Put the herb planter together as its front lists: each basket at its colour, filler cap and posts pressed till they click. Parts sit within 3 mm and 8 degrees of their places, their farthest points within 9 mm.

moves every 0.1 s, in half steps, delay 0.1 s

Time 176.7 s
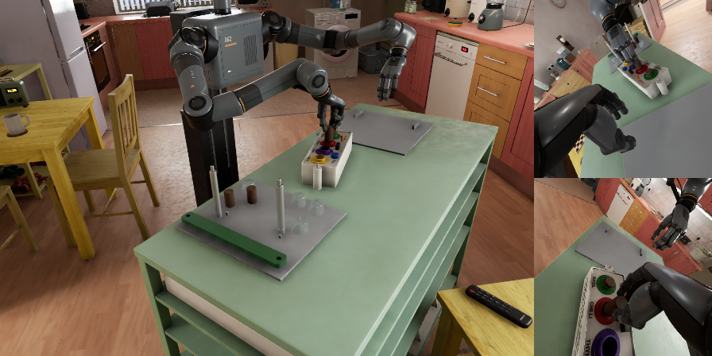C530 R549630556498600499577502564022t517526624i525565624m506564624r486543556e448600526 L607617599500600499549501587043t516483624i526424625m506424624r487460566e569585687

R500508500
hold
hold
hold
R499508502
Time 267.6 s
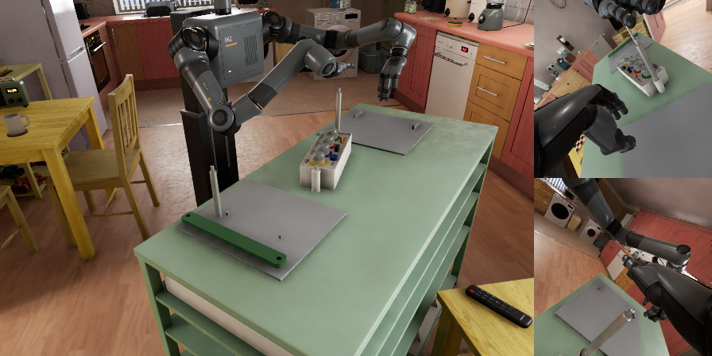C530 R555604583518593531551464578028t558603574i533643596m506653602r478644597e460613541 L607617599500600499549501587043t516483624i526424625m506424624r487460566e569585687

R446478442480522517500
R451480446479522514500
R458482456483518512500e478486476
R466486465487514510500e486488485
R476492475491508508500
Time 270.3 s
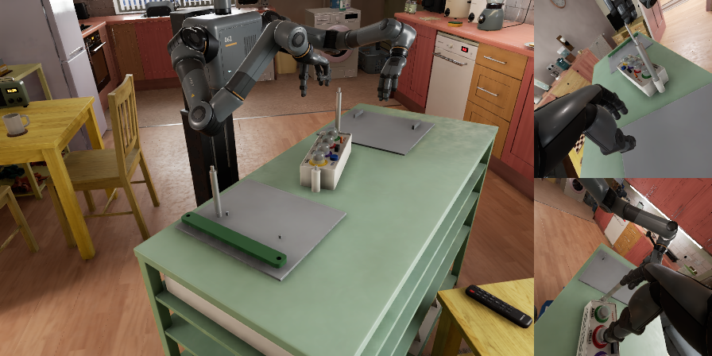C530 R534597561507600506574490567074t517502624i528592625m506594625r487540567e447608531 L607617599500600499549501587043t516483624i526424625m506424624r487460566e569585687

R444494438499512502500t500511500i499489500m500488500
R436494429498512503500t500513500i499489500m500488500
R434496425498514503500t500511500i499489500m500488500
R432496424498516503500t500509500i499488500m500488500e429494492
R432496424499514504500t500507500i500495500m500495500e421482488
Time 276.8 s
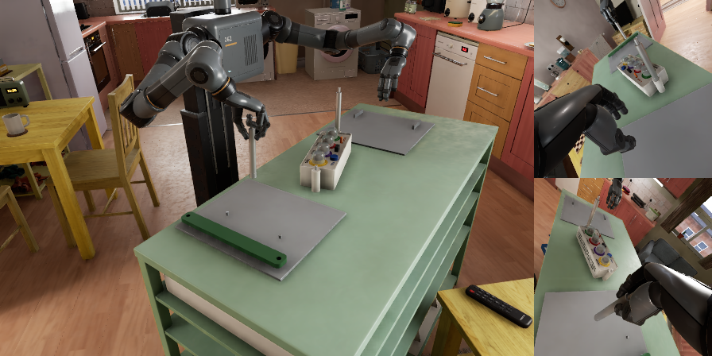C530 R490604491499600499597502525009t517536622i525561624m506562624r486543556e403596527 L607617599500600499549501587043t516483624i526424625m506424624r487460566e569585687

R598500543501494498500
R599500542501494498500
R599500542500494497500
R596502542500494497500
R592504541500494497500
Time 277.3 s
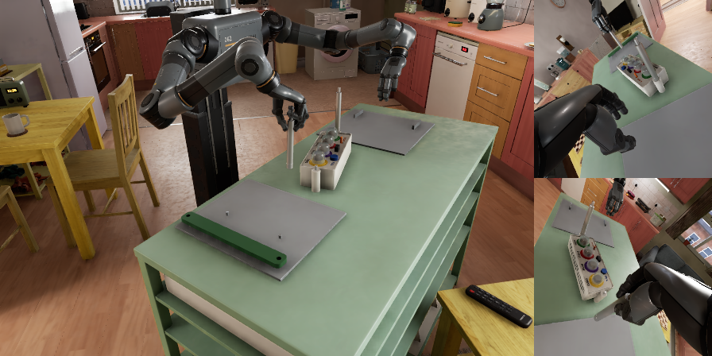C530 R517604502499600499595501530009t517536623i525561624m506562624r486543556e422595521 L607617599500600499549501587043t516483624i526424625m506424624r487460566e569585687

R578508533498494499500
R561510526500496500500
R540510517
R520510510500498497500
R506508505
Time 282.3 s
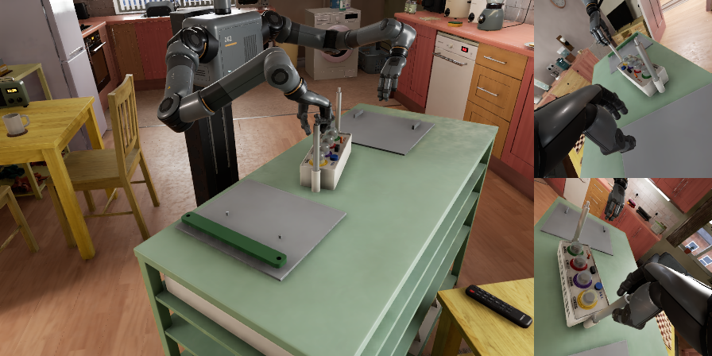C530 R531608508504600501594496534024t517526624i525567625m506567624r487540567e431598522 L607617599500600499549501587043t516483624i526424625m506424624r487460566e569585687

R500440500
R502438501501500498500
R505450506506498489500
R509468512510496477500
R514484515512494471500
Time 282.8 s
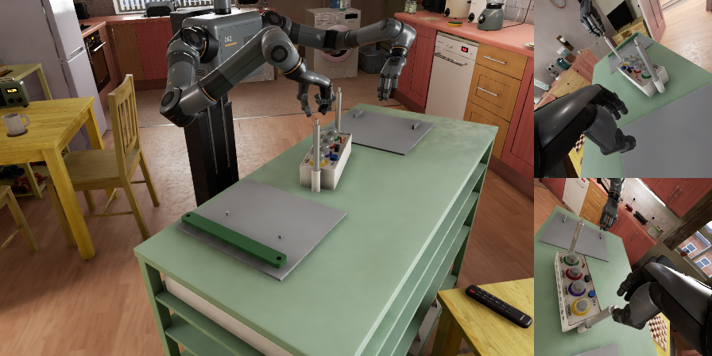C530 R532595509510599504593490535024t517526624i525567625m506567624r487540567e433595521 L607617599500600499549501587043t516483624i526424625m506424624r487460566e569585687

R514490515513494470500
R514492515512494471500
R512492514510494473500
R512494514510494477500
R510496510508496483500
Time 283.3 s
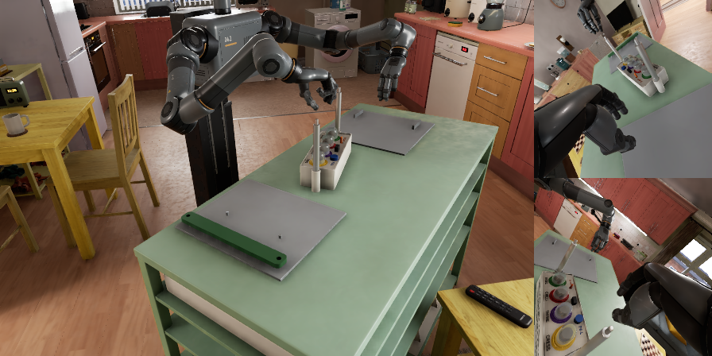C530 R537592514537592516583460538024t517526624i525567625m506567624r487540567e431604526 L607617599500600499549501587043t516483624i526424625m506424624r487460566e569585687

R506498505506498489500
R503498502503500492500
hold
R499500502501500498500
hold
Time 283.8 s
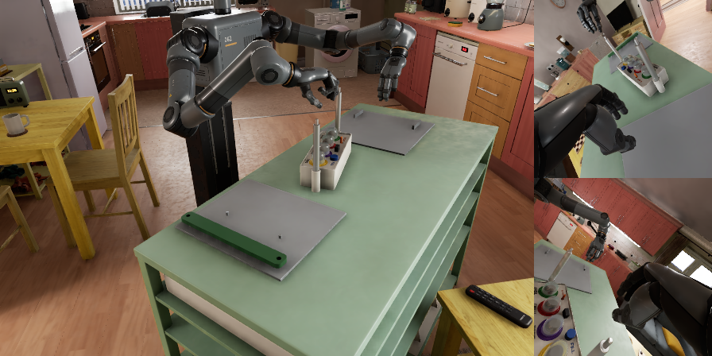C530 R539592515542589519580454537024t517526624i525567625m506567624r487540567e431606527 L607617599500600499549501587043t516483624i526424625m506424624r487460566e569585687

hold
hold
Rt504502500i500505501m500501501
Rt527513498i502519501m500513504r500499507
Rt547532486i505547493m500540503r500509533
Rt547550470i507565476m500568489r497550552
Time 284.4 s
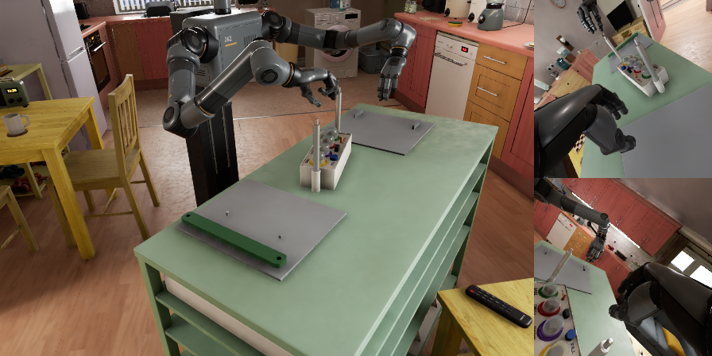C530 R538592515542589519580454537035t555545618i529600623m506594629r487542589e431606527 L607617599500600499549501587043t516483624i526424625m506424624r487460566e569585687

Rt522558458i506552474m500563480r492593530
Rt495548464i503525483m500544475r491593496
Rt487527479i501507494
Ri501504495m500508492
Rt494504497i500503496m500503496r499506494
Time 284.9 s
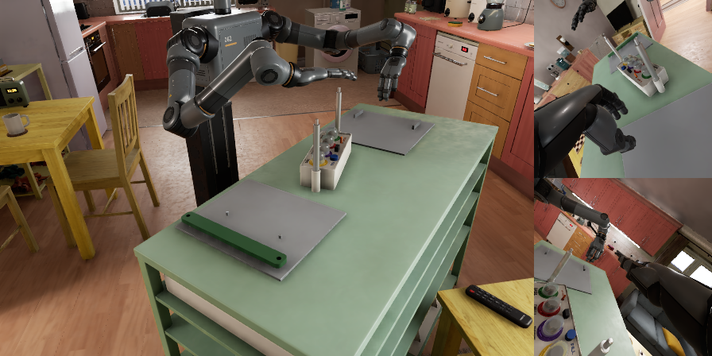C530 R538592515542589519580454537028t562601576i533640601m506651604r478642600e431606527 L607617599500600499549501587043t516483624i526424625m506424624r487460566e569585687

R502506501t496503498i500500499
R502520501502500497500i500503496r500501499
R503540502503500492500
R505562504504500491500
R508576503506500489500
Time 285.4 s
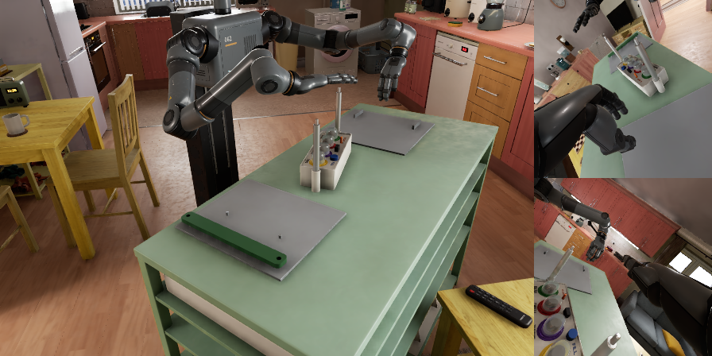C530 R539600516546586521578449536026t558603574i533639601m506653601r478644597e429611531 L607617599500600499549501587043t516483624i526424625m506424624r487460566e569585687

R508582503505500486500
R506576502504500488500
R505562504504500491500
R503544502
R500530500
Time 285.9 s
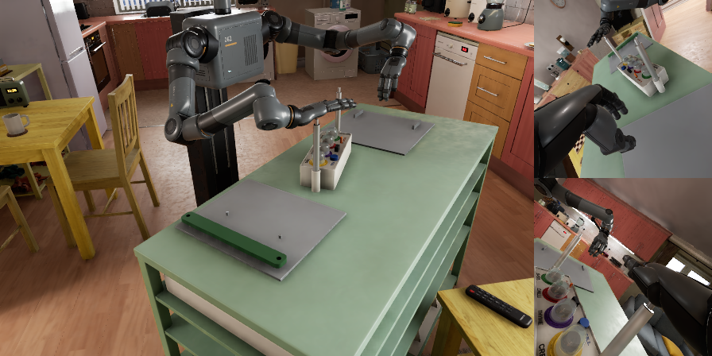C530 R541619517554581525573441534026t558603574i533640601m506653601r478644597e427619540 L607617599500600499549501587043t516483624i526424625m506424624r487460566e569585687

R500518500500500500500
R500516500
R500516500
R501522498
R502528497
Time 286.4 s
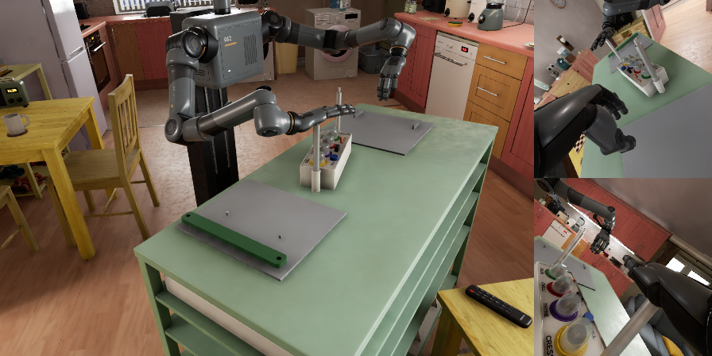C530 R541621517554581524573441535026t558603574i533640601m506653601r478644597e427620540 L607616599500600499549501587043t516483624i526424625m506424624r487460566e569585687

R502532497
R502528497
hold
hold
hold
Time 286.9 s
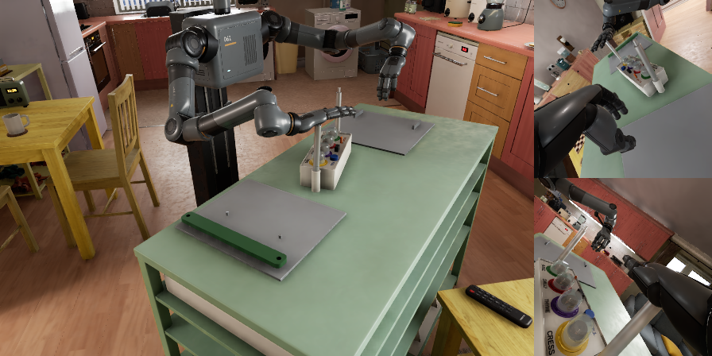C530 R541622516553582522573442536026t558603574i533640601m506653601r478644597e427620540 L607616599500600499549501587043t516483624i526424625m506424624r487460566e569585687

R500528500
R496530502
R496534502
R499536502
R500538500
hold
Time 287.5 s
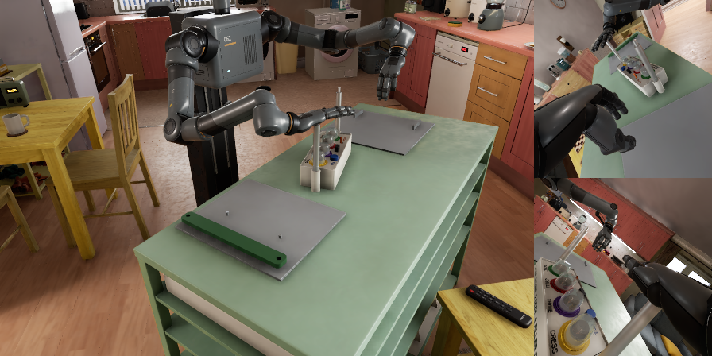C530 R540622517553582521573443536026t558603574i533640601m506653601r478644597e426620541 L606616600500600499549501587043t516483624i526424625m506424624r487460566e569585687

hold
R503538500
R501540498
R501542498
R504544498
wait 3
R503536500
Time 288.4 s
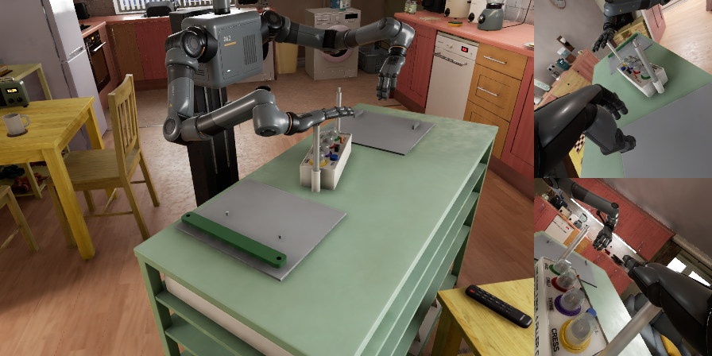C530 R540623517553582521574443537026t558603574i533640601m506653601r478644597e426620541 L606616600500600499549501587043t516483624i526424625m506424624r487460566e569585687

R501528498
R503514500
R503500500
R501484498
R501466498
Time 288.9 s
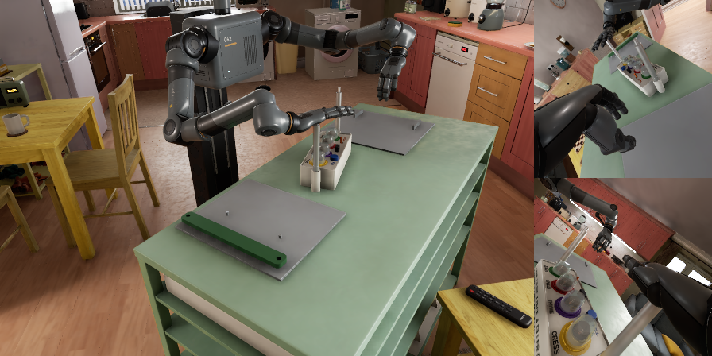C530 R540621517553582523574442535026t558603574i533640601m506653601r478644597e426620540 L607617599500600499549501587043t516483624i526424625m506424624r487460566e569585687

R500444497
R490432493500498500500
R469444472496494505500
R450464447494490511500
R439482432492488514500
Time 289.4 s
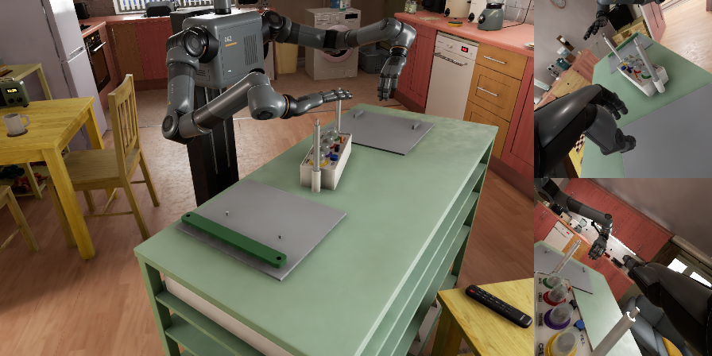C530 R532606509548584524574446540026t558603574i533640601m506653601r478644597e426613534 L607616599500600499549501587043t516483624i526424625m506424624r487460566e569585687

R434492425491486516500
R432494427491486516500
R431494428491486516500
R431496428490486517500
R432496427488488516500
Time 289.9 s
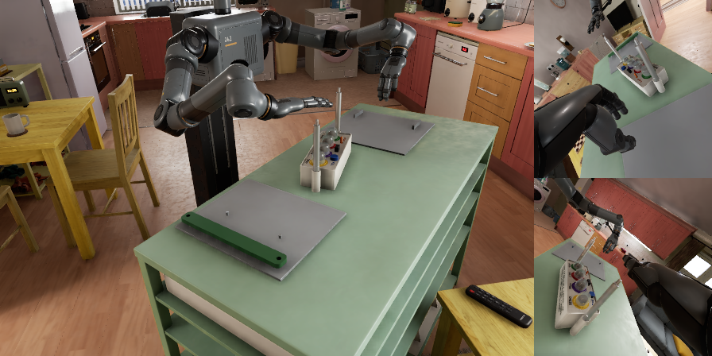C530 R513605489532592521575462554026t558603574i533640601m506653601r478644597e425601524 L607616599500600499549501587043t516483624i526424625m506424624r487460566e569585687

R436496429489488514500
R439496434491488516500
R449496444492490514500
R461498458494492511500e497452480
R473498472495494506500e494462485
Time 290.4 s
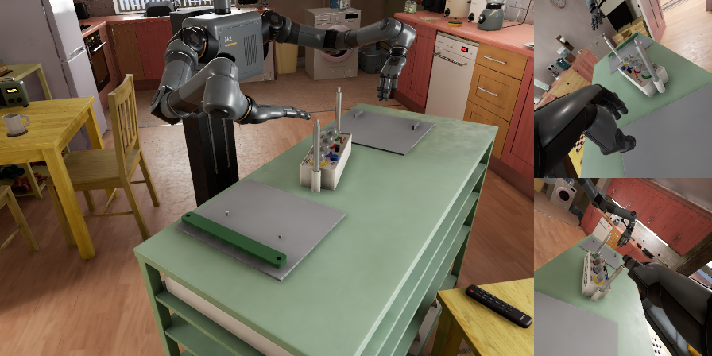C530 R499604475521596518573473563026t558603574i533640601m506653601r478644597e426588518 L607617599500600499549501587043t516483624i526424625m506424624r487460566e569585687

R482498481496498505500
hold
hold
R500500500
hold
hold
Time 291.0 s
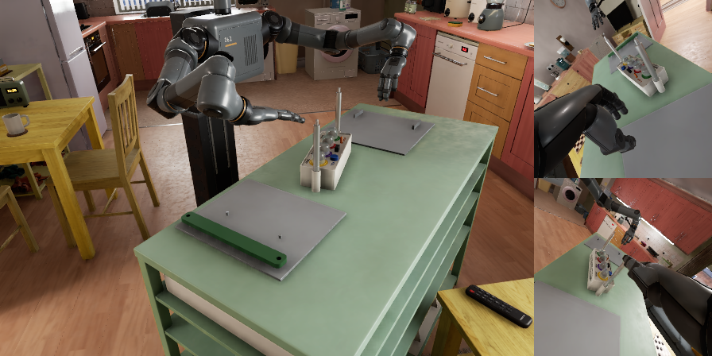C530 R496604472518597517573475564026t558603574i533640601m506653601r478644597e426586517 L607617599500600499549501587043t516483624i526424625m506424624r487460566e569585687

hold
Rt511492504i500499501m500498502r500498501
Rt523468520i498488511m500488511r502477517
Rt514438538i498480517m500474519r507427518
Rt481415545i497472518m500462519r508403483
Rt440415531i498478512m500470513r506425455
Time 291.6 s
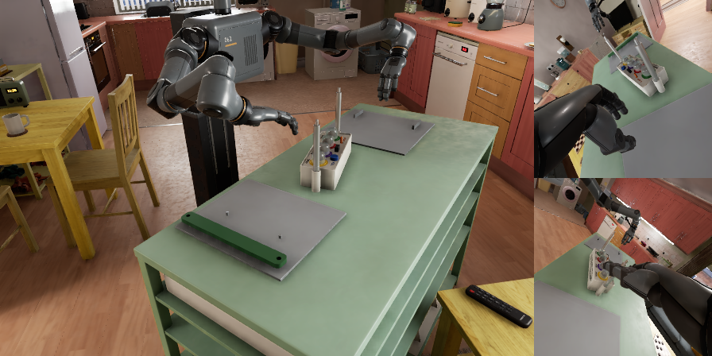C530 R496604472518597517573475564069t566532618i530615620m506620622r486554603e426586517 L607617599500600499549501587043t516483624i526424625m506424624r487460566e569585687

Rt448443512m500480504r502469453
Rt465469498m500492501
Rt487487496r500500492
Rt493494498
hold
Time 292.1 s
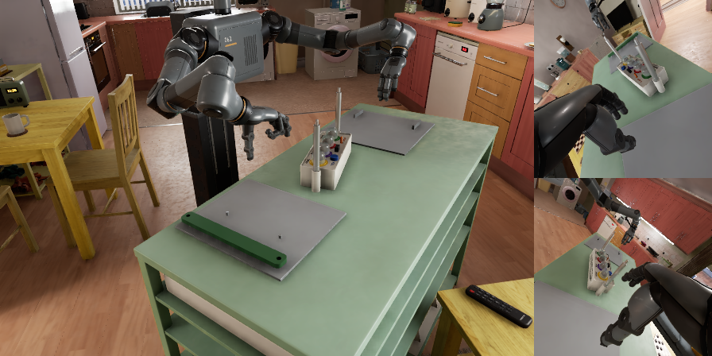C530 R496604472518597517573475564096t518488622i529606623m506607624r487541567e426586517 L607617599500600499549501587043t516483624i526424625m506424624r487460566e569585687

hold
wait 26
R498500499500504500500t500510502i499493501m500497500
R497500498500508500500t500515502i499487501m500491500
R495498496499514502500t500518502i499485501m500488500
R494498495499520502500t500513500i499488500m500488500
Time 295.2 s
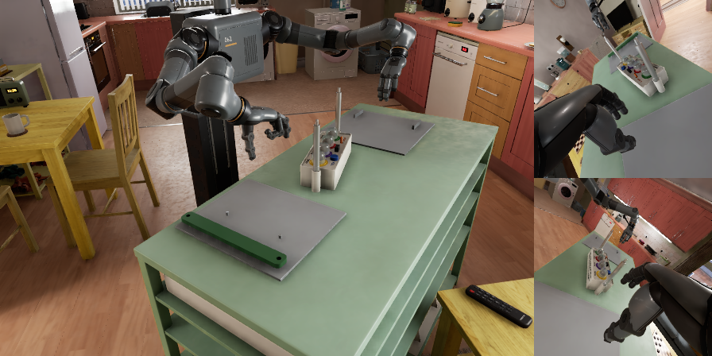C530 R496604471519597515577476560079t517501624i528593625m506599624r487541567e424586517 L607617599500600499549501587043t516483624i526424625m506424624r487460566e569585687

R490496493500526503500t500506500i499489500m500488500
R489496492500532503500t500506500i500495500m500488500
R487496490500536503500t500505500i500499500m500500501
R487498490500536503500t500511499i500499500m500501500r500500499
R487498490499536502500t500501500i500498500m500497500r500499500
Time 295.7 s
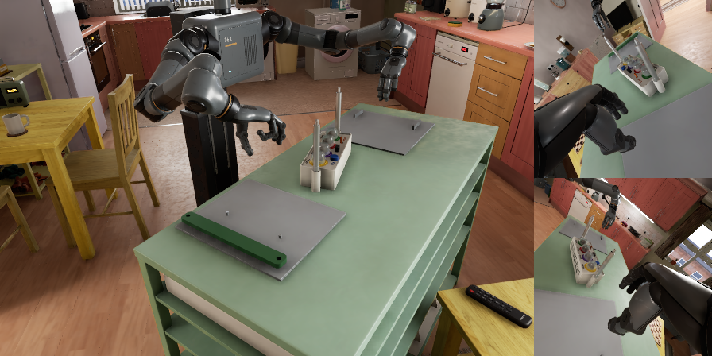C530 R493603469520598509592478534058t517512624i527585625m506589625r487541567e413589520 L607617599500600499549501587043t516483624i526424625m506424624r487460566e569585687

R487496490499538502500t500504500i500496500r500500499
R489496492500538503500t500496500i500499500m500495500r500500501
R489498492500536503500
R488498489500536503500
R488498489500536503500e465494514
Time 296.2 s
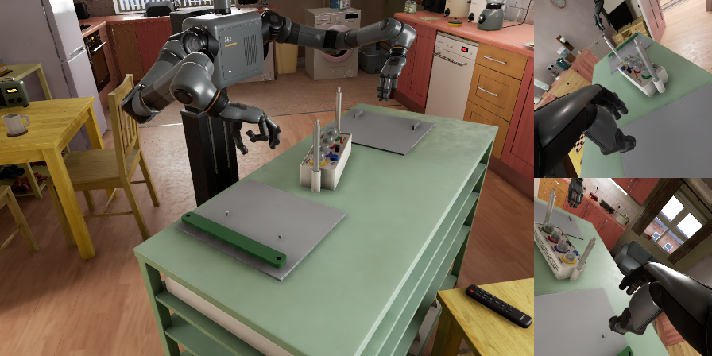C530 R490602466519598502598481500055t517511623i527583625m506583625r487540567e403591525 L607617599500600499549501587043t516483624i526424625m506424624r487460566e569585687

R488496489500538503500r500500499e466492512
R487496490499538504500
R489498492499536504500
R490498490500536503500
R488498489500536503500
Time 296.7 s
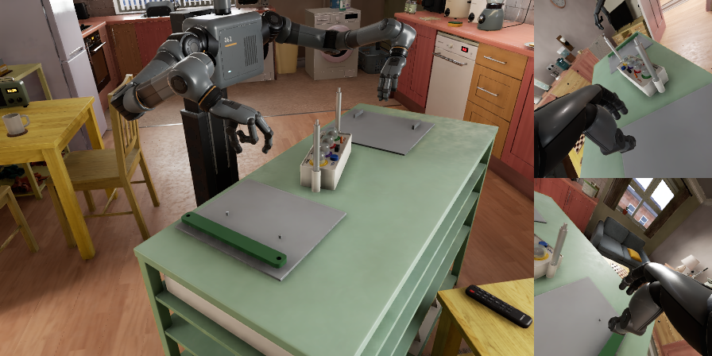C530 R487601462515599496592484465056t517511623i527583625m506583625r487540566e395590528 L607617599500600499549501587043t516483624i526424625m506424624r487460566e569585687

R488498489500538503500
R488498489500538503500
R490498490503536502500
R490498490503536502500
R488500489500538503500
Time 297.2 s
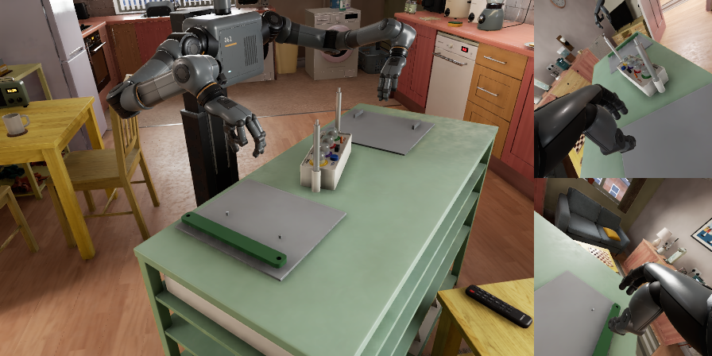C530 R483600459511599492575487435056t517511623i527583625m506583625r487540566e392589529 L607617599500600499549501587043t516483624i526424625m506424624r487460566e569585687

R488500489500538503500
R488498489503536502500
R490498490503536502500
R490498490502538501500
R490500487502538501500
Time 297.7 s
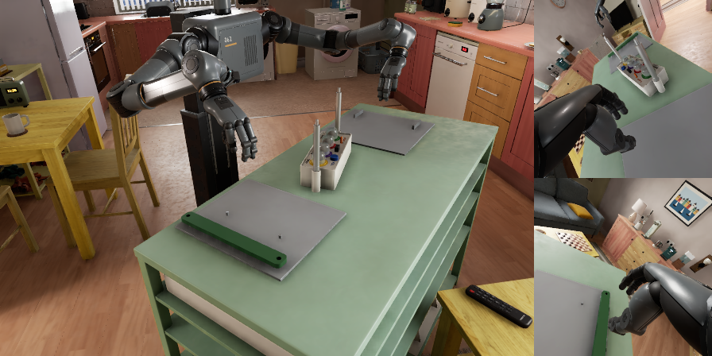C530 R480600456506599491544489411056t517511623i527583625m506583625r487540566e393588528 L607617599500600499549501587043t516483624i526424625m506424624r487460566e569585687

R488500489504536501500
R488500489504536501500
R488502489503536502500
R490502487503536502500
R490502487503536500500
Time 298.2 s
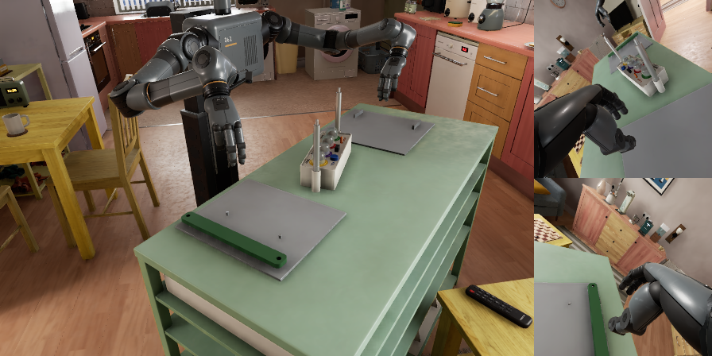C530 R477600453503600492514492401056t517511623i527583625m506583625r487540566e398587525 L607617599500600499549501587043t516483624i526424625m506424624r487460566e569585687

R488504489503538500500
R488506489504538501500
R488508489504536501500
R488510489504536501500
R488512489503536502500
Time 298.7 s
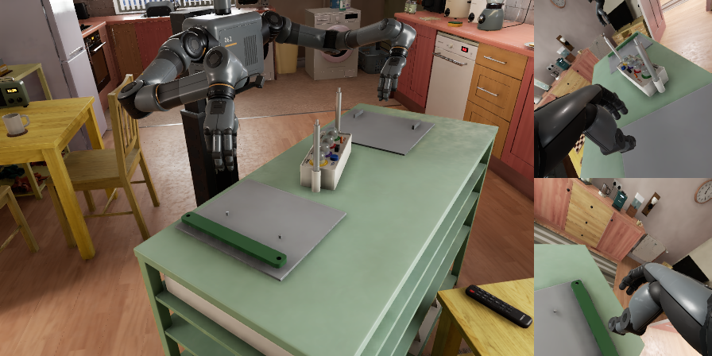C530 R473602449501600496475496403056t517511623i527583625m506583625r487540566e405587522 L607617599500600499549501587043t516483624i526424625m506424624r487460566e569585687

R490516487502536501500
R490522487503536500500
R488530489504538501500
R488548489504536501500e527512498
R490568490503532500500e520518503
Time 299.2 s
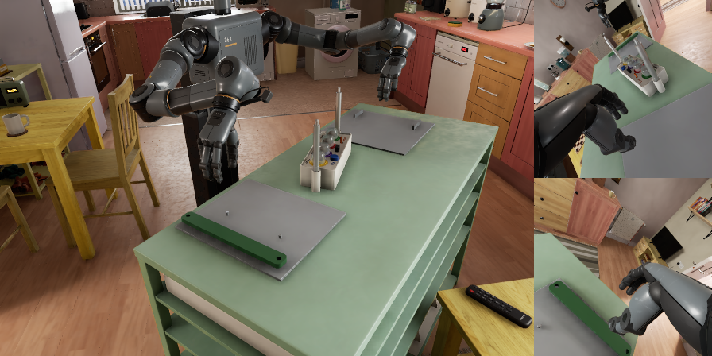C530 R470612446500600499443499418056t517511623i527583625m506583625r487540566e413590521 L607617599500600499549501587043t516483624i526424625m506424624r487460566e569585687

R493588492502520501500e511526508
R497602498502508501500
R497606500
R499596502
R499558502
